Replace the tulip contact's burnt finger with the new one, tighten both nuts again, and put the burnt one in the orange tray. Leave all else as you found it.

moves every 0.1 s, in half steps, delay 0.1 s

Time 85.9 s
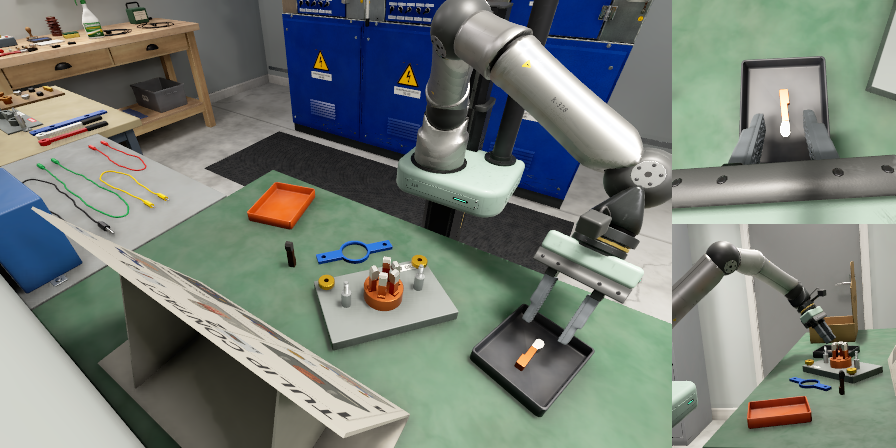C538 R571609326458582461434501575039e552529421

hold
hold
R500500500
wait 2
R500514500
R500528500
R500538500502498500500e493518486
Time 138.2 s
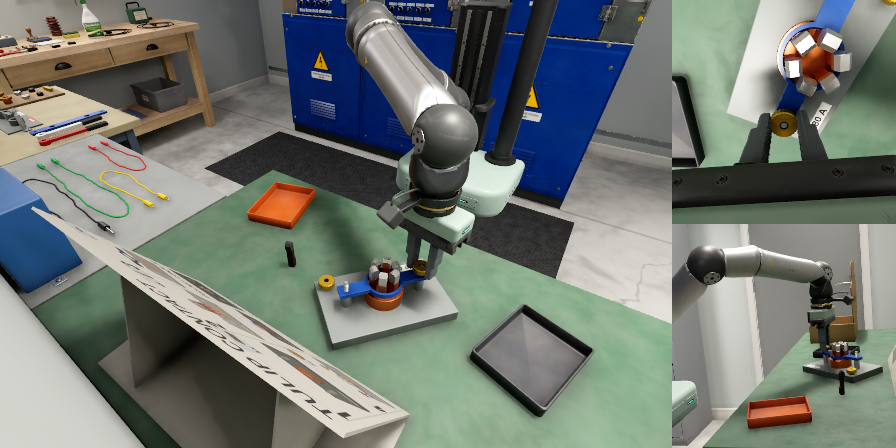C538 R532606353500600500439500579025e516533440

R500500500500616500500
R500500500500616500500e528478500
R502500500500616502500
R500500500500616502500
R500500500500616500500
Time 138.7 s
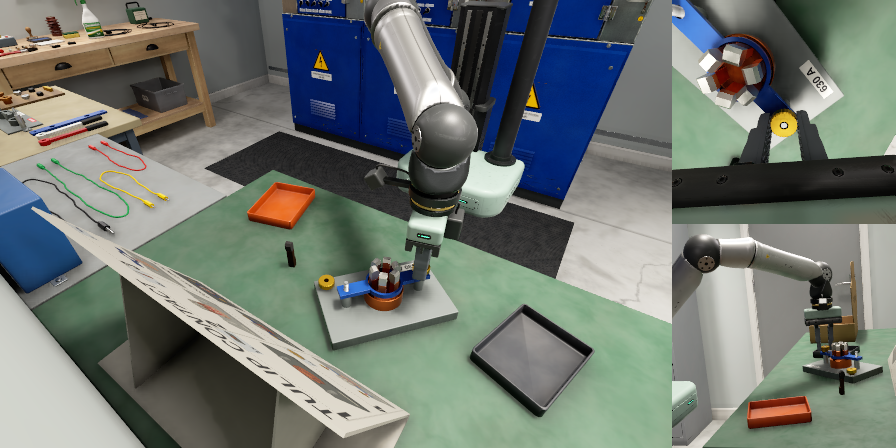C538 R532606353500600500545500589025e524525440

R500500500500614500500e528482496
R502500500500616500500
R502500500500616500500
R502500500502616500500
R500500500502616500500e528490494
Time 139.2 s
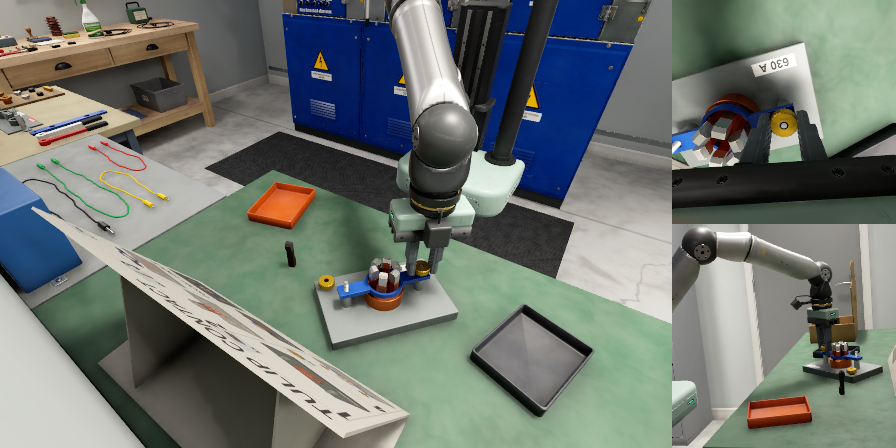C538 R532606353500600500600500498025e533520439

R500500500500616500500
R502500500500616500500
R502500500500616500500
R502500500502614500500
R502500500502616500500e524496494
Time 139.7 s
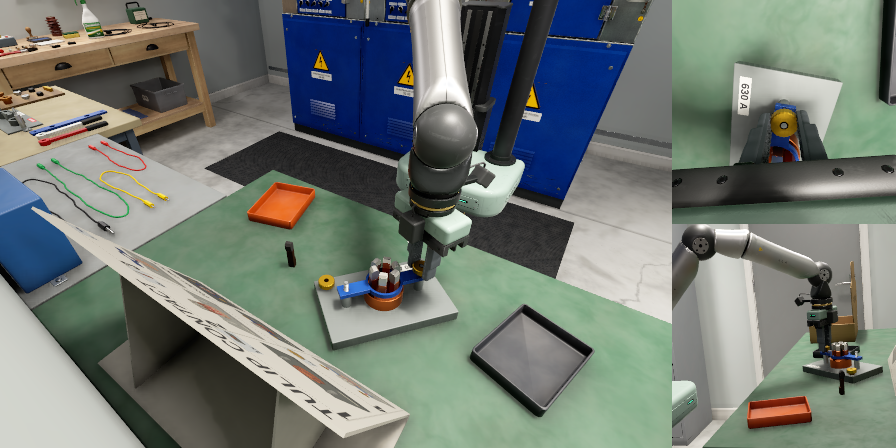C538 R532606353500600500542500409025e542517438

R502500500500616500500
R502500500502616500500
R502500500502616500500
R502500500500610500500
R502500500500578500500
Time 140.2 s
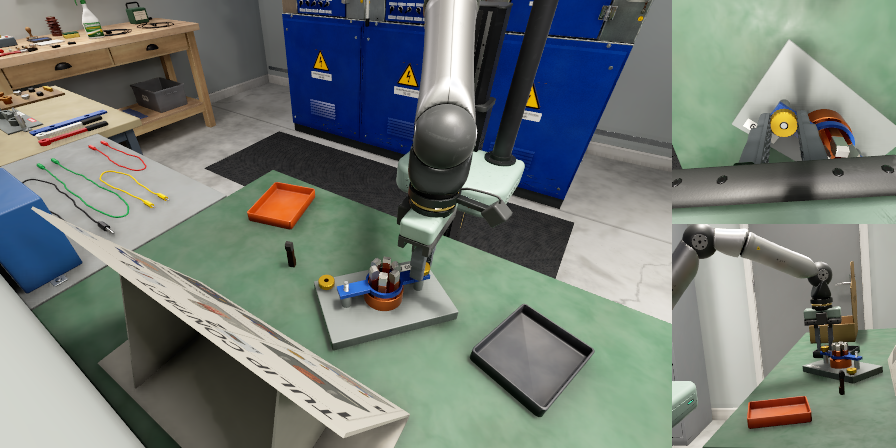C538 R532606353500600500437500423025e550516436

R502500500500544500510
R502500500500520500509
hold
hold
R498502500500490500500
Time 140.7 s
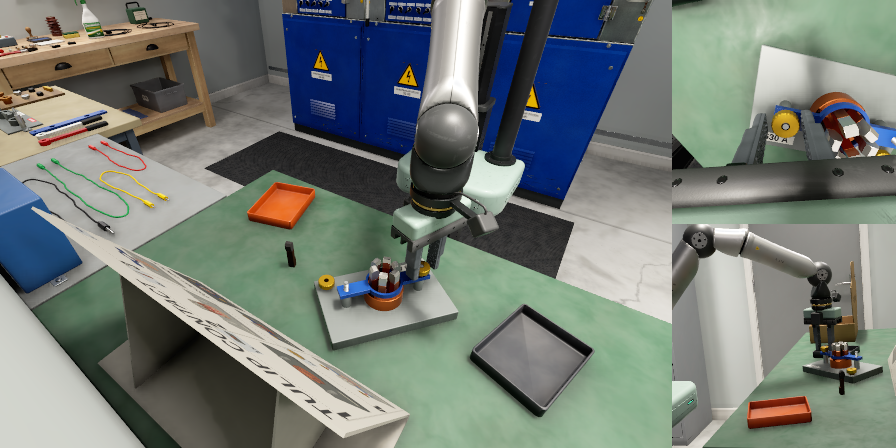C538 R533606353500600500416500445034e553515435

R498500500500450500500
R498500500500406500500e472504506
R500500500500388500500
R500500500500384500500
R502500500500384500500
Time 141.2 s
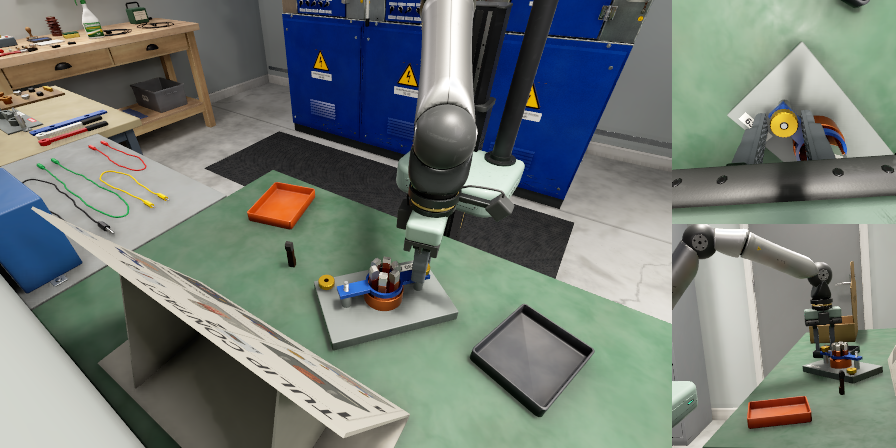C538 R532606353500600500472500404034e548516436

R500500500500384500500
R500500500500384500500e466508506
R500500500500384500500
R498500500500384500500
R500500500500384500500
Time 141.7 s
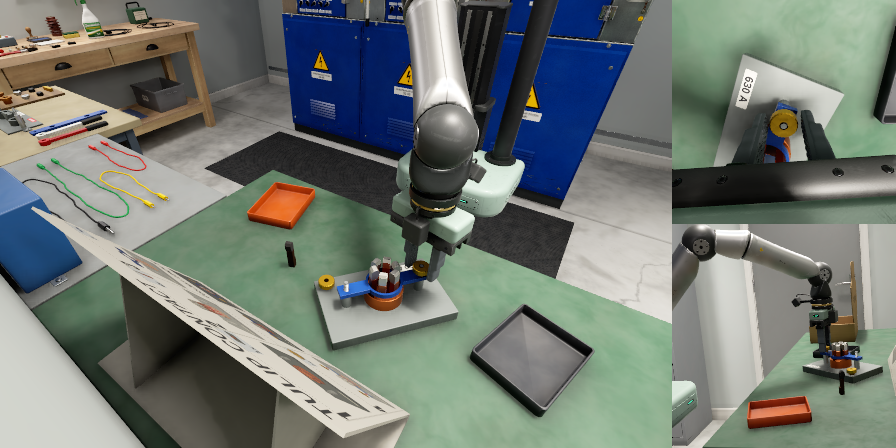C538 R532606353500600500575500434034e540518438

R500502500500386500500
R500502500500384500500e464516505
R500500500500384500500
R500500500500384500500
R502500500500384500500
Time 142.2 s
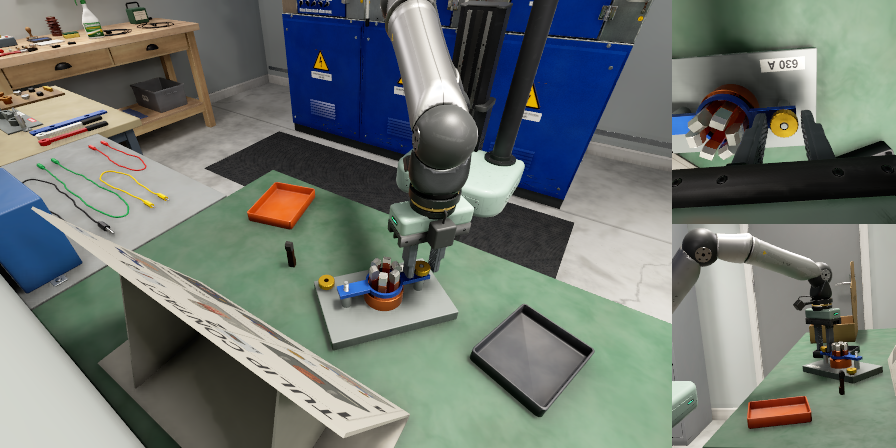C538 R532606353500600500592500539034e531521440

R500500500500384500500e464522503
R498500500500386500500
R500500500500386500500
R502500500500384500500
R500500500500388500500
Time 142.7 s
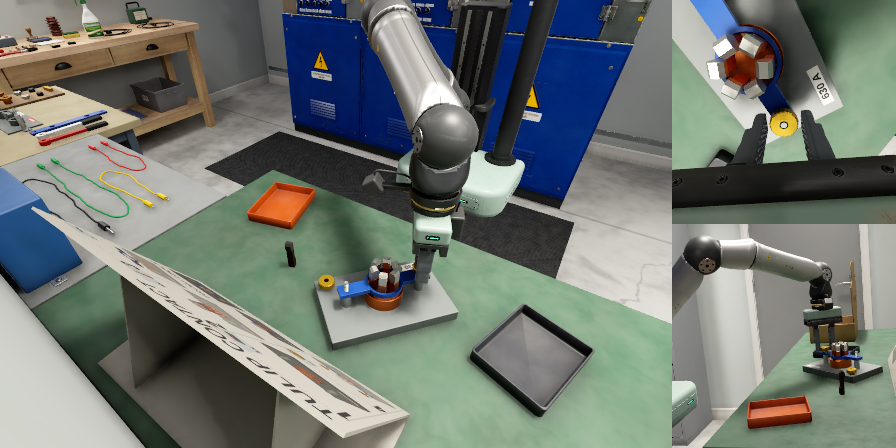C538 R533606353500600500505500600034e523527440

R498500500500408500500e472524500
R500500500500434500466
R500502500500466500500
hold
hold
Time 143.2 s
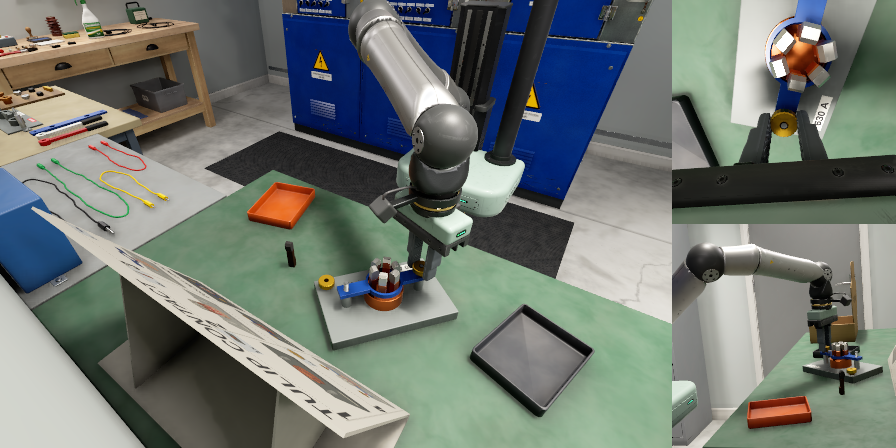C538 R532606353500600500445500583025e517531441

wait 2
R500502500500546500500
R502502500500590500500
R502502500500604500500
R502502500500606500500e526480498
R500502500500606500500
